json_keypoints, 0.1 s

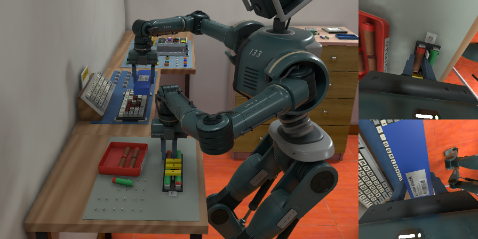R 427 -352 131, 0 0 -100, -98 18 0, 58. L 391 78 22, 1 1 -100, -98 18 0, 21. Base. Camera 581 1320 711, -16 -90 -41, -99 17 1
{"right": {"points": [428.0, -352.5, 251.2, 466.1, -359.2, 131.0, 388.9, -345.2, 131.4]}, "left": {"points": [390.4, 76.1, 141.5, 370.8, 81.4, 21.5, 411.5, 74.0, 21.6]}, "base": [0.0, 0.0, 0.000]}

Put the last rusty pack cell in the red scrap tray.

{"right": {"points": [428.0, -352.5, 251.2, 461.3, -358.3, 131.0, 393.7, -346.1, 131.4]}, "left": {"points": [390.4, 76.2, 141.7, 381.1, 79.5, 21.7, 401.2, 75.9, 21.8]}, "base": [-0.1, 0.0, 0.000]}
